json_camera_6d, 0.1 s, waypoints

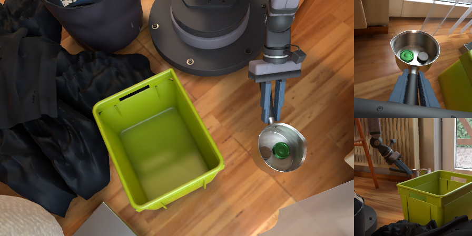R 267 -3 899, 6 90 44, -97 15 -18, 25. Camera 1049, -8 -37 -93
{"arm": {"position": [0.267, -0.003, 0.899], "rotation": [0.225, 0.415, -0.882, -0.973, 0.148, -0.178], "gripper": 0.025}}

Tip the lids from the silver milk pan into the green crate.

{"arm": {"position": [0.221, -0.015, 0.837], "rotation": [0.271, 0.401, -0.875, -0.960, 0.043, -0.277], "gripper": 0.000}}
